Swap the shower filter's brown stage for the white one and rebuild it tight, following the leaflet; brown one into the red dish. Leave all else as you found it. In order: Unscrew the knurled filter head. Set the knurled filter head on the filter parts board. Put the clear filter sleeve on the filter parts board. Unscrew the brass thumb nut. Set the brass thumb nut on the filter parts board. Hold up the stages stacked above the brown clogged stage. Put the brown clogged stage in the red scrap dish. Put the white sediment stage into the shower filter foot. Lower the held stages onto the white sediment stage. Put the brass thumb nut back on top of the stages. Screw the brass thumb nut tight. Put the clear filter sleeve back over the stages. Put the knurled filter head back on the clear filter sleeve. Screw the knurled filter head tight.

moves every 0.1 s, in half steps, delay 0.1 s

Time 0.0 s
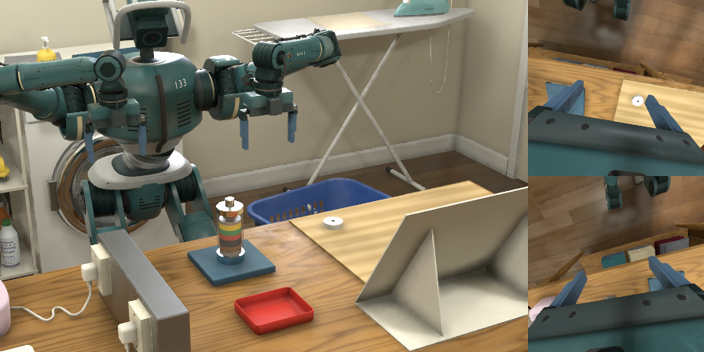C522 R414675709500600500592500539110e340633715 L502674728500600499592500539110e539632792

hold
B504498501
B515492503
B528485506
B540479509
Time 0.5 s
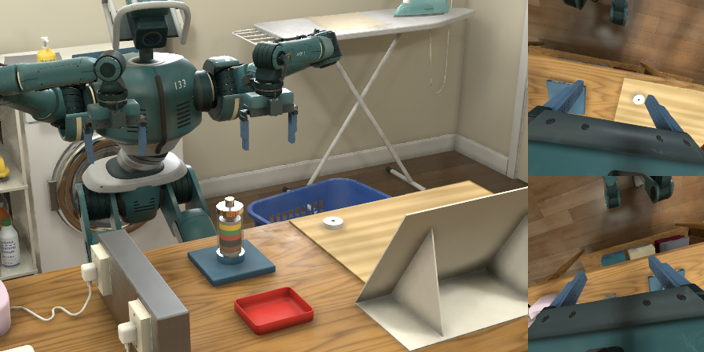C522 R414675705500600500592500540110e340633712 L502673724500600499592501540110e538632790

B547476510
B548475510
B544477510
B535482508
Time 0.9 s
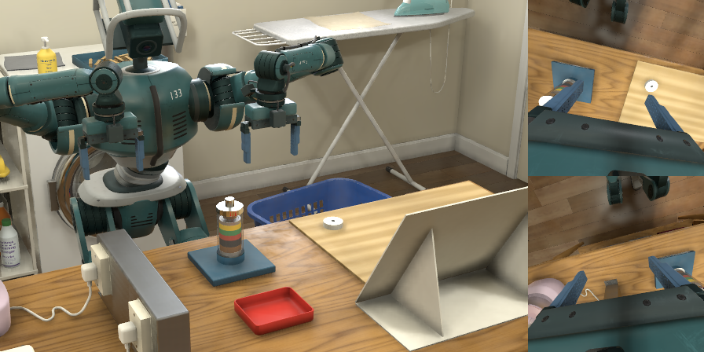C522 R416675681500600500590500543110e342633688 L503674703500600499591500542110e537632771

B523488505
B509495502
hold
hold
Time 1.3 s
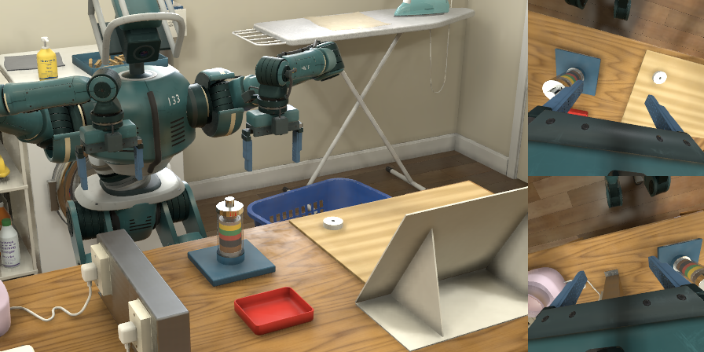C522 R417675671500600501590500544110e343633674 L503674695500600499590500544110e537632761

hold
hold
hold
hold
L500500500500542500500
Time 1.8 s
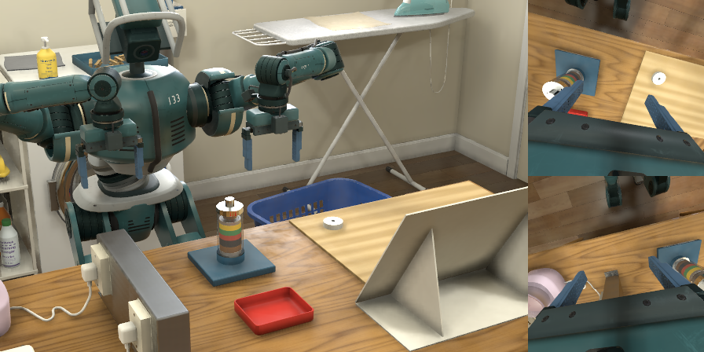C522 R417675672500600500590500544110e343633675 L503674695500600499590500544110e537632762

L500500500500584500500
L500500500500600500500e505514494
L500500500500600500500
L500500500500600500500
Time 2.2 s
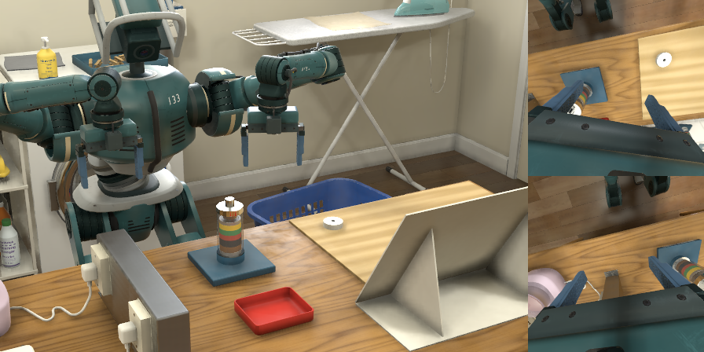C522 R417675672500600500590500544110e343633675 L503674695500600499600500495110e538634761

L500502500500600500500e504514495
L500500500500600500500
L500500500500600500500
L500500500500600500500e503514493
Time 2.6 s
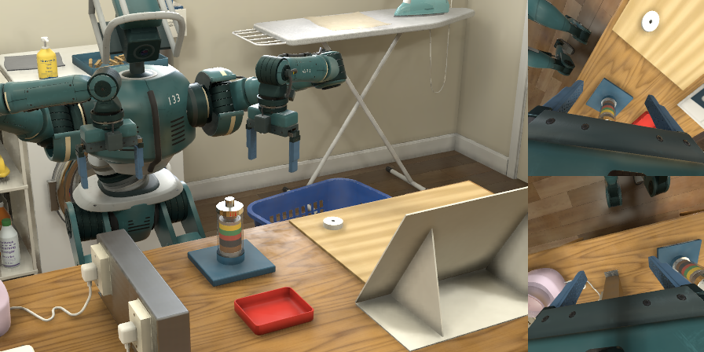C522 R417675672500600500590500544110e343633675 L503674695500600499569500427110e539638759

L500500500500600500500
L500500500499600498500
L500500500499600498500e502510496
L500500500500598500500e498492504
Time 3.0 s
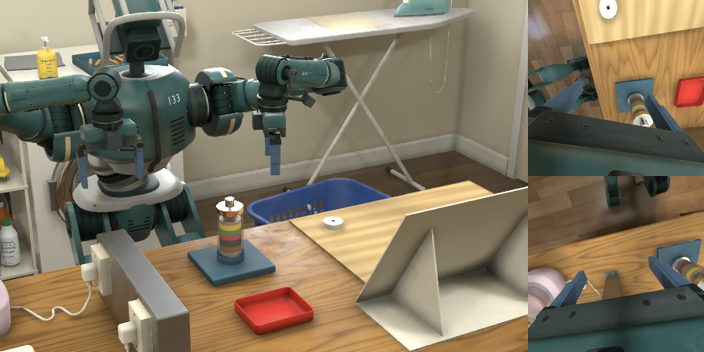C522 R417675672500600500590500544110e343633675 L503674695500600499499499400110e540641758

L500500500500600500500e498490504
L500500500500600500500
L499502498500594500466e499504496
L491502487500564500500
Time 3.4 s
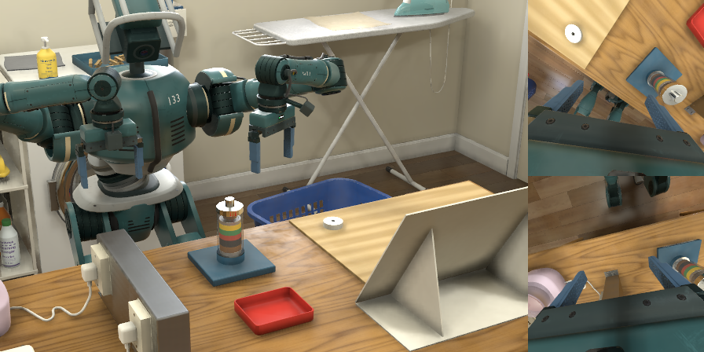C522 R417675672500600500590500544110e343633675 L503674695500600499430499428110e540641758

L478502476500536500500
L469504463500528500500
L462506453500532500500e469492453
L456506448500534500500
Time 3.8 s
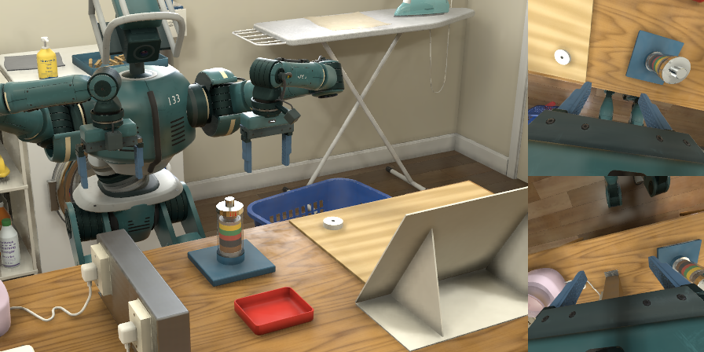C522 R417675672500600500590500544110e343633675 L499674690500600499409500459079e537641752

L456506448500534500500
L457506450500534500500
L457506450500534500500
L457506450500534500500
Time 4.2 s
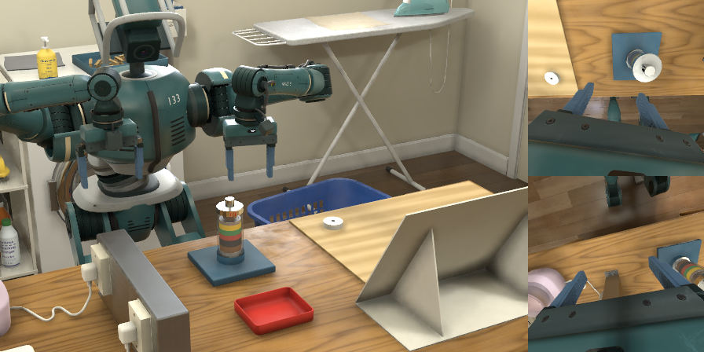C522 R417675672500600500590500544110e343633675 L490676679500600500401500484076e528641740

L460508450498532501500
L468506462498526501500
L480502475500518500500
L490500485e484494492
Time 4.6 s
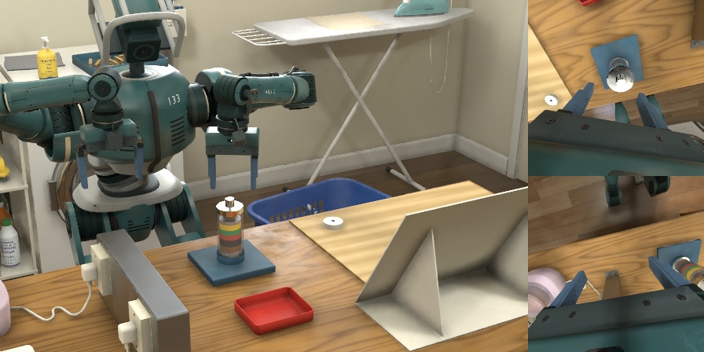C522 R417675672500600500590500544110e343633675 L481677669500600500400500508076e519642731

hold
L500500500
hold
hold
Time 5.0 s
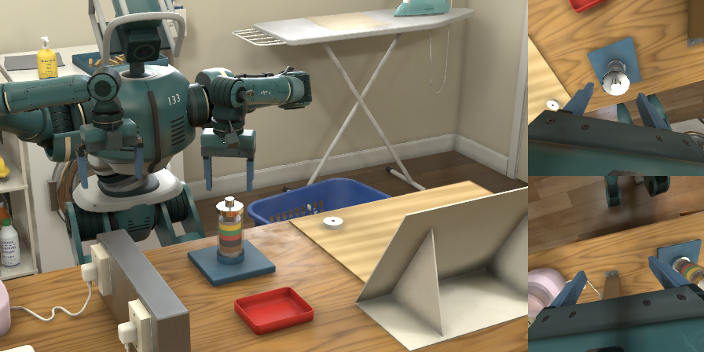C522 R417675672500600500590500544110e343633675 L480677667500600500401500511076e516641730

hold
L501500502
hold
L500500500500502500500
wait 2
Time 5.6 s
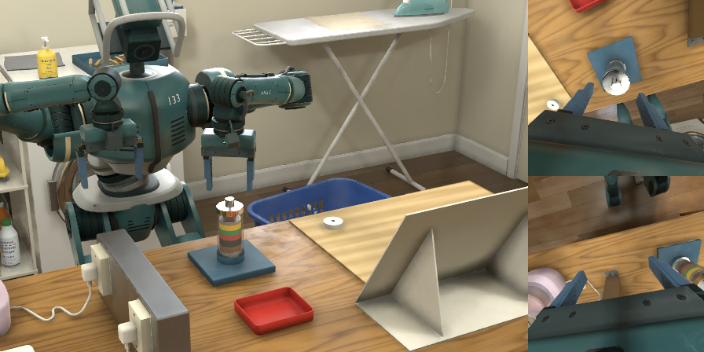C522 R417675672500600500590500544110e343633675 L480677667500600500401500512076e517641730

hold
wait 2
L498518501
L498536501498498501500
L500546500
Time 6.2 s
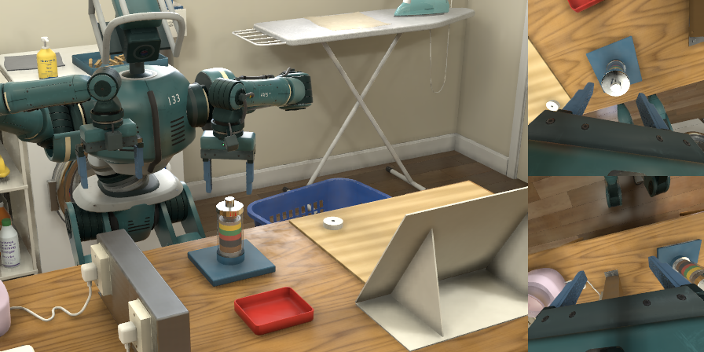C522 R417675672500600500590500544110e343633675 L480680667500600500401500512076e517642730

L500544500500500500500
L499534498
L500522500
L500512500
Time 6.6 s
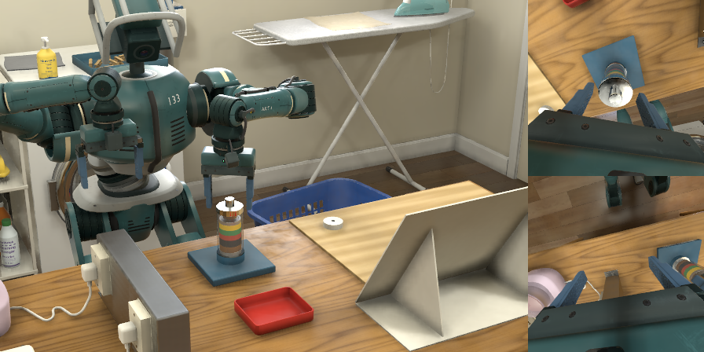C522 R417675672500600500590500544110e343633675 L480688667500600500401500511076e519647730

L500504500
hold
L500500500500500500473
hold
hold
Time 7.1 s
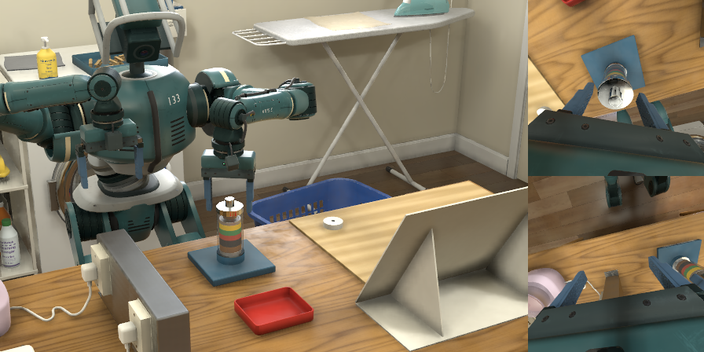C522 R417675672500600500590500544110e343633675 L480689667500600500401500511072e519648730

hold
hold
hold
hold
L498500501500500500490
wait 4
L497500500500454500500e500492503
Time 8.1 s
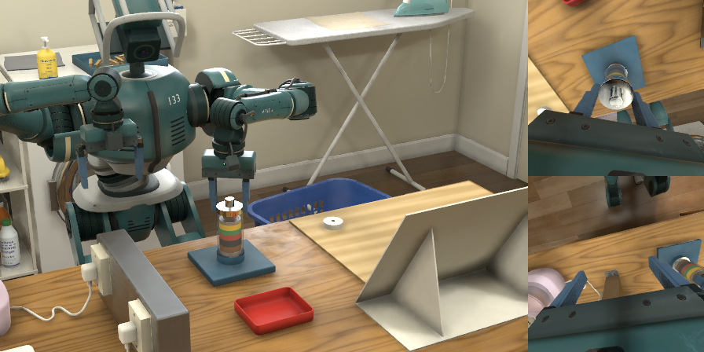C522 R417675672500600500590500544110e343633675 L480689667500600500401500511056e519648730

L497500500500408500500
L498500501500394500500e498484504
L498500501499390498500
L498500501499390498500
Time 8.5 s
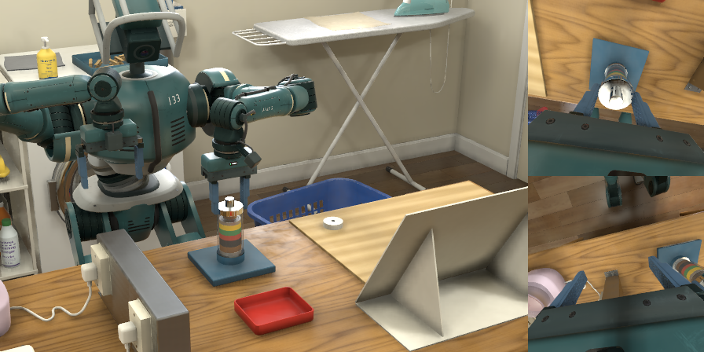C522 R417675672500600500590500544110e343633675 L480689667499600500414499449056e519645730

L498500501500392500500e498490501
L498500501502392499500
L498500501502392499500e495484503
L500500503502390499500
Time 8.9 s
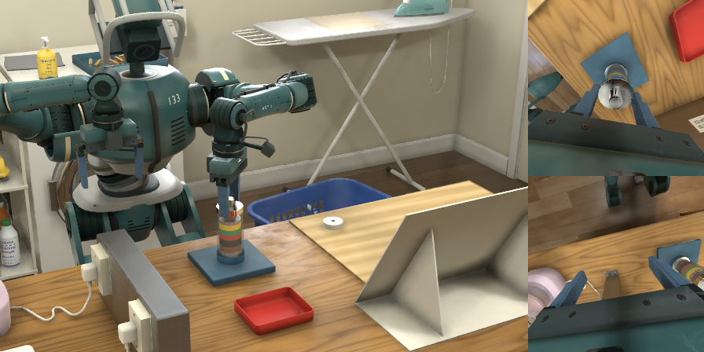C522 R417675672500600500590500544110e343633675 L480689667500600499479499402056e519643731

L500500503502392499500
L500500503502390499500e495484503
L500500503502392499500
L500500503502392499500e493482505
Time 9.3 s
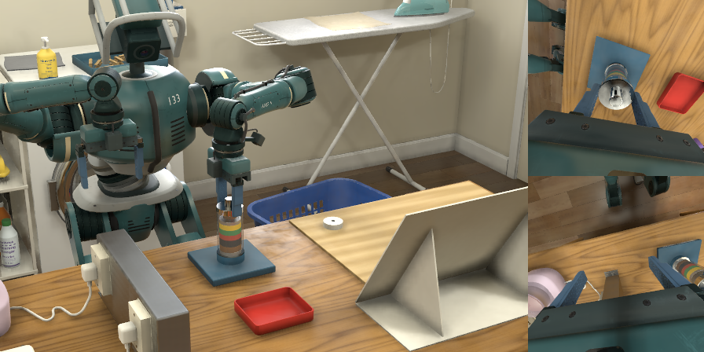C522 R417675672500600500590500544110e343633675 L480689667500600499558499419056e518640732

L500500503502392499500
L500500503502392499500e493482505
L498500504502390499500
L498500504502390499500e491482504
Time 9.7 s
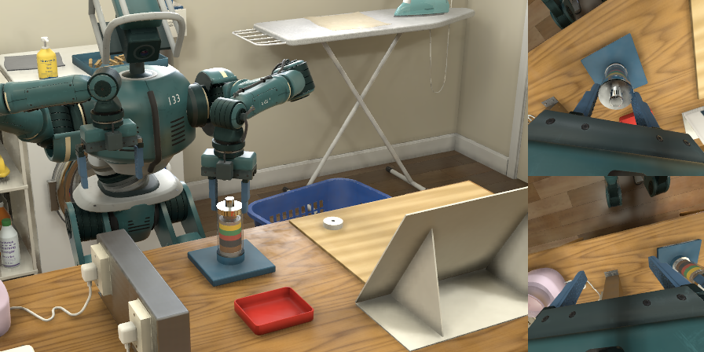C522 R417675672500600500590500544110e343633675 L480689667500600499599500487056e517636733

L498500504503392500500
L498500504503392500500e491480504
L498500504503390500500
L498500504502392499500
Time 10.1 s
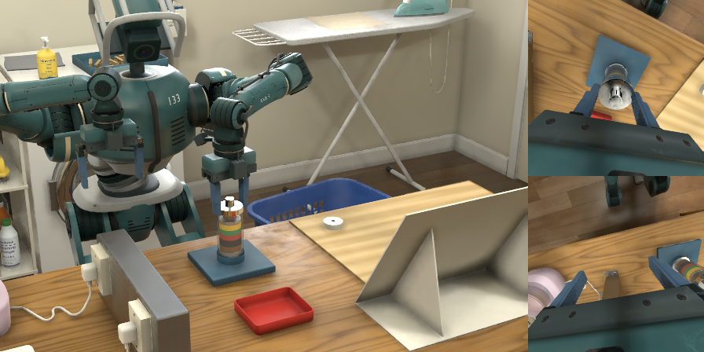C522 R417675672500600500590500544110e343633675 L480689667500600499576501565056e515632733

L498500504502392499500e486478505
L498500504502390499500
L498500504502392499500e483478504
L497500502502392499500
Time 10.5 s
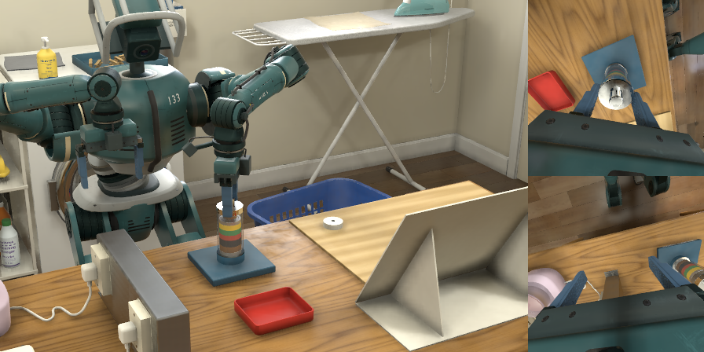C522 R417675672500600500590500544110e343633675 L480689667500600499504501600056e513628734

L497500502502398499500e481478504
L497500502501438502500
L497500502501478502500
hold
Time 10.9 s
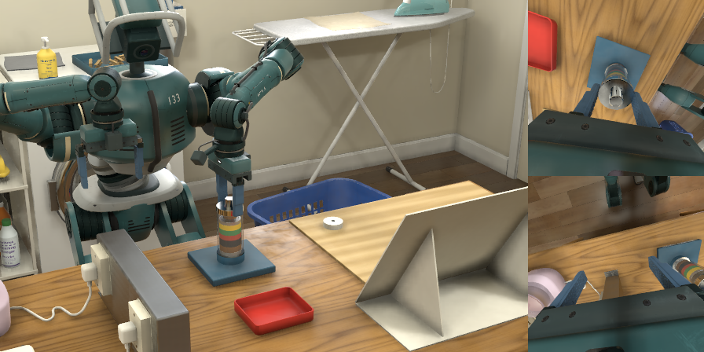C522 R417675672500600500590500544110e343633675 L480689667500600499448501585056e510624735

hold
L497500502501548502510
L497500502501594502500e512518496
L497500502501610502500
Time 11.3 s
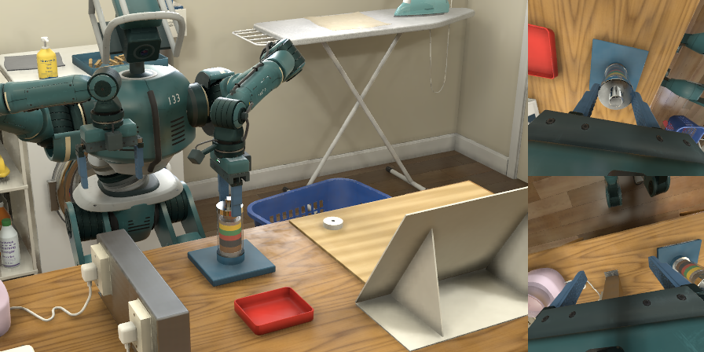C522 R417675672500600500590500544110e343633675 L480689667500600499469501595062e511625735

L500498500500612500500
L502500499500612500500e514522495
L500500500500608500500
L500500500501608502500e511518495
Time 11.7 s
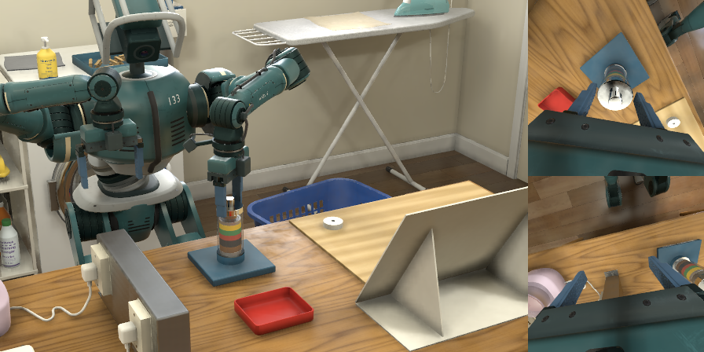C522 R417675672500600500590500544110e343633675 L480689667500600499551501586066e514630734

L500502500501608502500
L500502500500610500500
L500500500500610500500e507518495
L500498500500608500500
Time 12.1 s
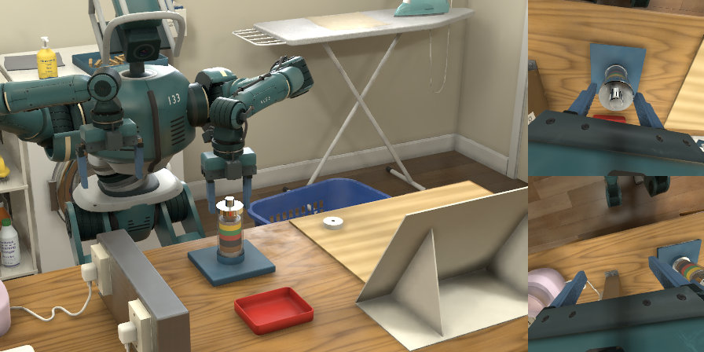C522 R417675672500600500590500544110e343633675 L480689667500600500598500520066e516634733

L500500500500608500500e505514497
L500502500500610500500
L500500500500610500500
L500500500500610500500e505514497
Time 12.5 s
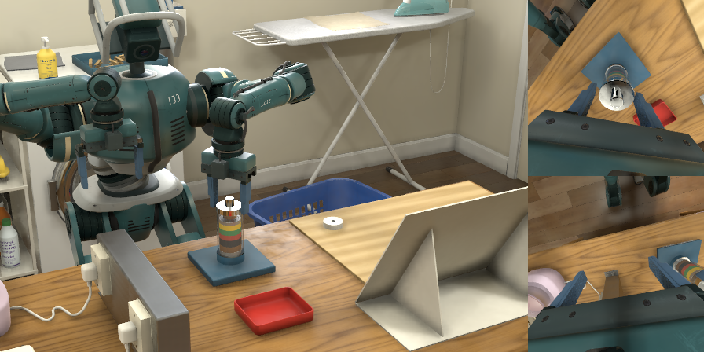C522 R417675672500600500590500544110e343633675 L480689667500600500581500442066e517638732

L500500500501610502500
L500500500500610500500e503512498
L500502500500610500500
L499500498500610500500
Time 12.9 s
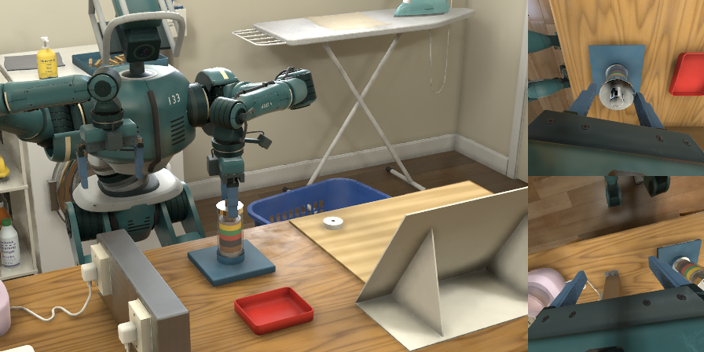C522 R417675672500600500590500544110e343633675 L480689667500600500511500401066e518641731

L500500500501608502500e502508499
L500500500500608503500
L500498500498610501500
L500500500500610500500e500510497
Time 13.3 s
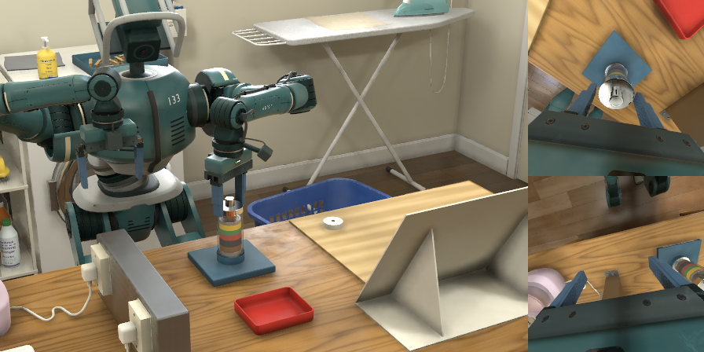C522 R417675672500600500590500544110e343633675 L480689667499600500434499425066e519644731

L500502500500610500500
L500500500500610500500
L500500500500600500483e502508499
L500500500500558500500
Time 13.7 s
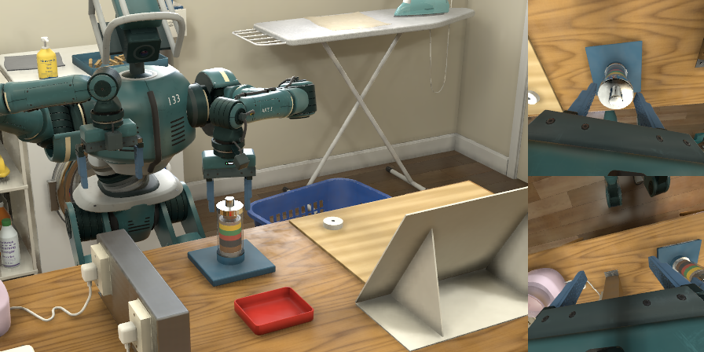C522 R417675672500600500590500544110e343633675 L480689667500600500400500498066e519647730

L500500500500504500500
L497500500500450500500
L497500500500410500500e500492503
L497500500500394500500
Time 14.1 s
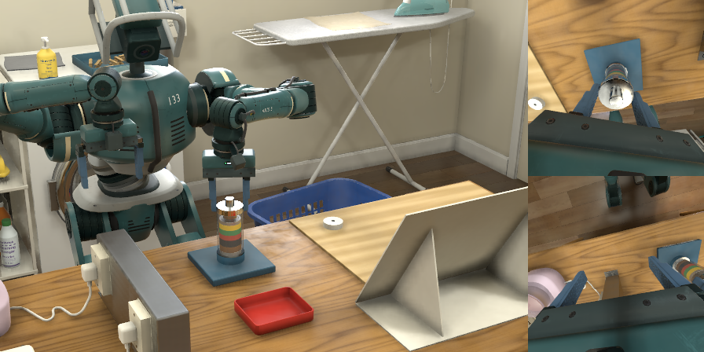C522 R417675672500600500590500544110e343633675 L480689667500600500401500488057e519647730

L498500501500390500490e499486506
L500500500500390500500
L500500500500392500500
L500500500499392498500e498486504
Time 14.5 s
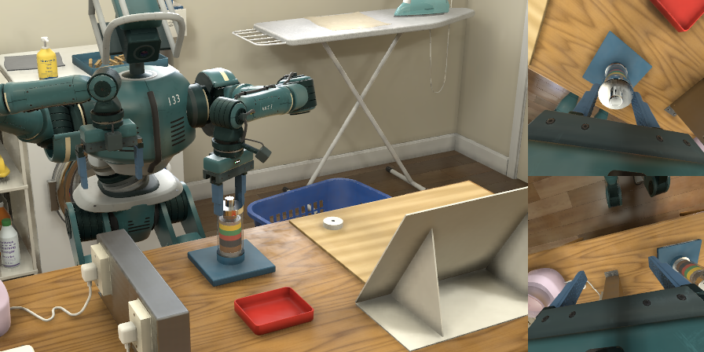C522 R417675672500600500590500544110e343634675 L480688667500600500442500419057e519644730

L500500500499390498500
L501500502500390500500e498484504
L501500502500392500500
L501500502502392499500
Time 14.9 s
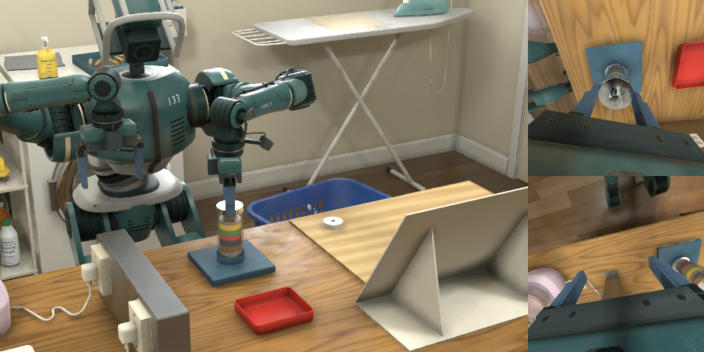C522 R417675672500600500590500544110e343633675 L480688667500600499521499402057e518642731

L500500503502392499500e495484503
L501500504502390499500
L501500504502390499500e495480506
L501500504502392499500
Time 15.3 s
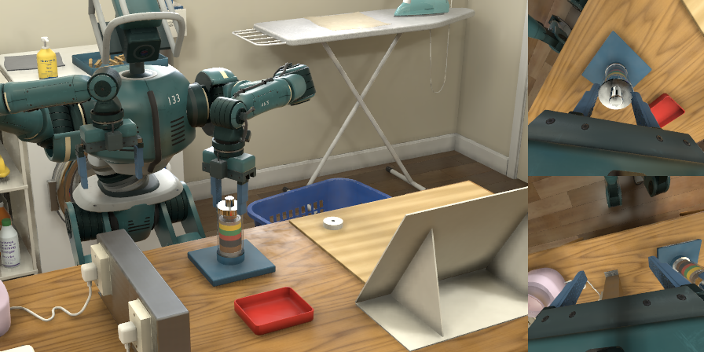C522 R417675672500600500590500544110e343633675 L480688667500600499586500449057e518639732

L501500504502392499500
L501500504502392499500e492480506
L499500506502392499500
L499500506502392499500
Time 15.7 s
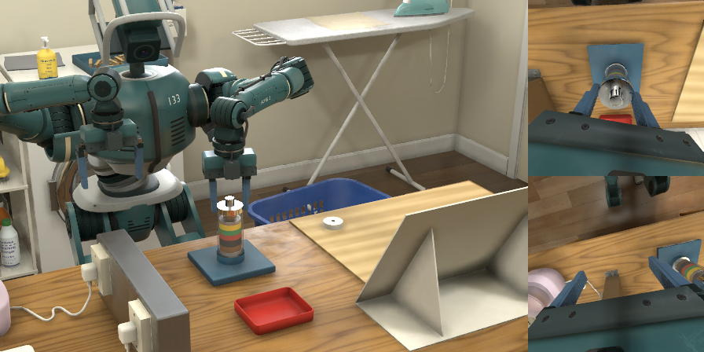C522 R417675672500600500590500544110e343633675 L480688667500600499596501529057e516635733

L499500506502392499500e489478505
L498500504502392499500
L498500504503392500500e486478505
L498500504503390500500
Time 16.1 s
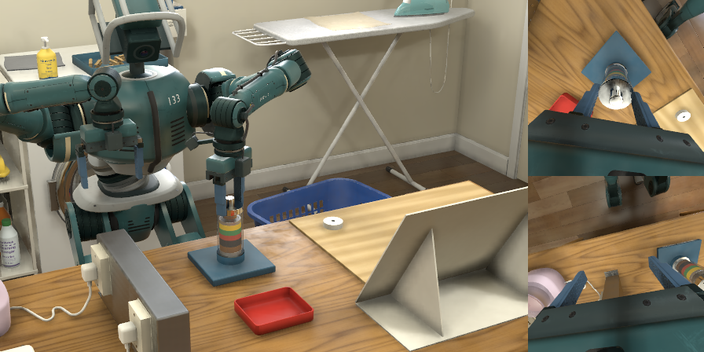C522 R417675672500600500590500544110e343633675 L480688667500600499544501590057e514631734

L498500504502392499500
L498500504502392499500e482478503
L498500504502400499500
L497500502502436499500
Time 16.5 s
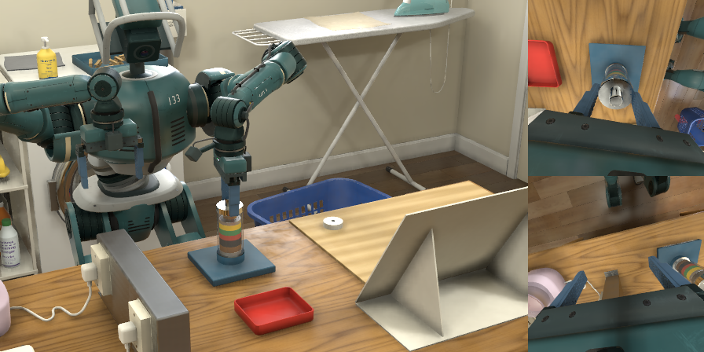C522 R417675672500600500590500544110e343633675 L480688667500600499464501593057e512626735

hold
hold
hold
L498500501501548502510e506506498
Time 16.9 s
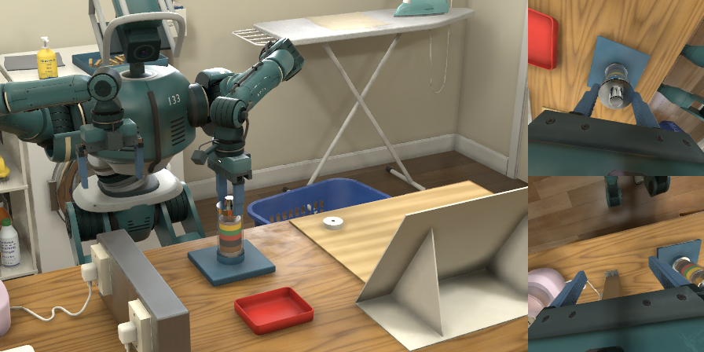C522 R417675672500600500590500544110e343633675 L480688667500600499447501585057e510625735

L498500501501594502500
L498500501501610502500
L500500500500610500500e513522494
L500500500500610500500
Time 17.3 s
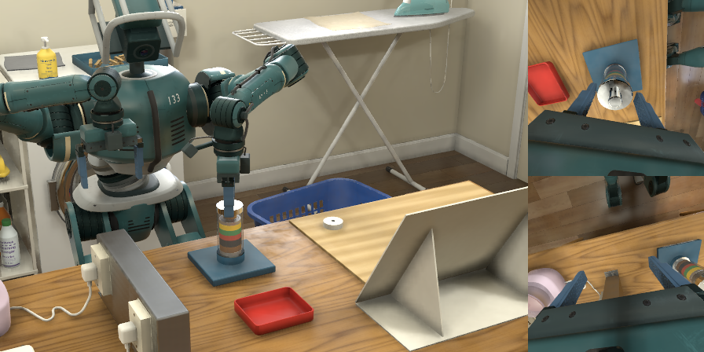C522 R417675672500600500590500544110e343633675 L480688667500600499510501599067e513628734

L500500500500610500500e509518496
L500500500500610500500
L500500500500610500500
L500502500500610500500e508518494
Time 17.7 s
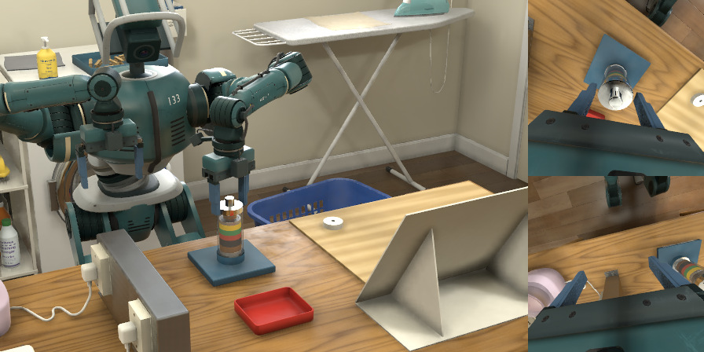C522 R417675672500600500590500544110e343633675 L480688667500600499581500559067e515632734

L500502500500610500500
L500500500500610500500
L500500500501608502500e504514495
L500500500500608500500
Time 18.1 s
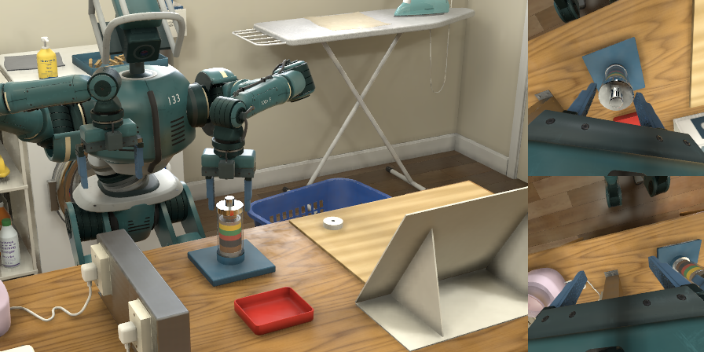C522 R417675672500600500590500544110e343633675 L480688667500600499598500479067e517637733

L498500501500610500500
L500500500500610500500e504516495
L500500497500610500500
L500500500500608500500e502512496
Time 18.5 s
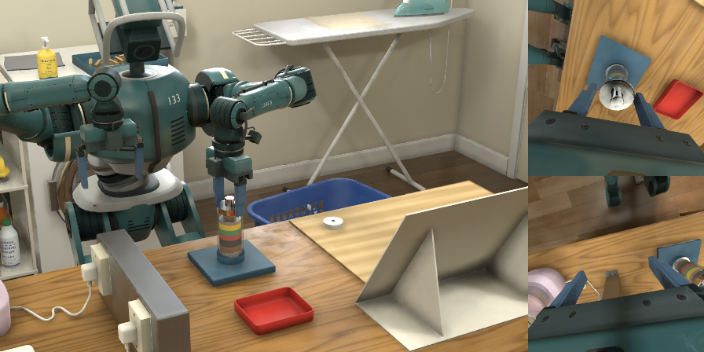C522 R417675672500600500590500544110e343633675 L480688667500600499550500413067e518640732

L498502501500608500500
L500500500500610500500e502508499
L500500500500610500500
L500500500500610500500
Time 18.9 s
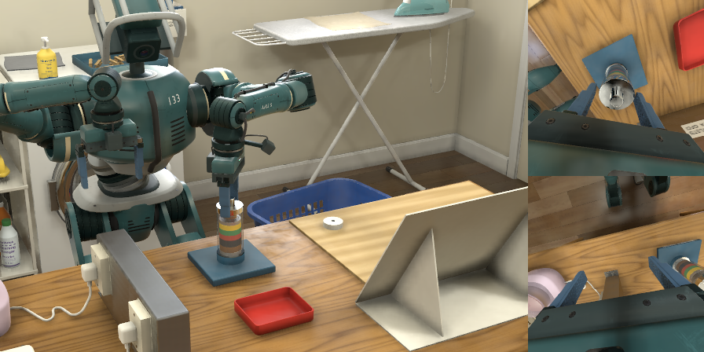C522 R417675672500600500590500544110e343633675 L480688667500600500470500405067e519643731

L500500500500608500500e503512498
L500500500500608500500
L500500500501610502500
L500500500501610502500e502510499
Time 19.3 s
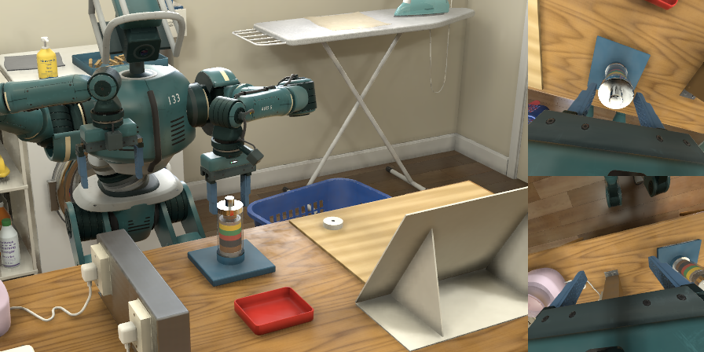C522 R417675672500600500590500544110e343633675 L480688667500600500409500458067e519646730

L500500500498600501482
L500500500498556501500
L500500500500504500500
L497500500500450500500e498492501
